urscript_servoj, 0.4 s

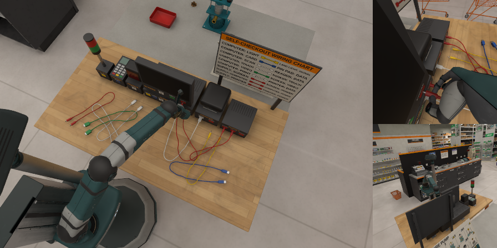R joints -75 45 64 48 97, 212 708 974, -48 52 -71, 80 -7 -59, 1, tips 18 33 108, 20 53 109, 6 45 62. Torso joints 570. Base. Camera 454 261 2088, -15 31 -94, 91 42 0
servoj([-1.3154, 0.7934, 1.1139, 0.8368, 1.7008])
rq_move(251)
set_thumb([0.018, 0.033, 0.108])
set_index([0.020, 0.053, 0.109])
set_middle([0.006, 0.045, 0.062])
set_torso([0.570])
set_base([0.000, 0.000, 0.0000])

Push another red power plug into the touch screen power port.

servoj([-1.3175, 0.7998, 1.0996, 0.8460, 1.7030])
rq_move(255)
set_thumb([0.021, 0.050, 0.097])
set_index([0.023, 0.036, 0.097])
set_middle([0.006, 0.045, 0.063])
set_base([0.000, 0.000, -0.0001])
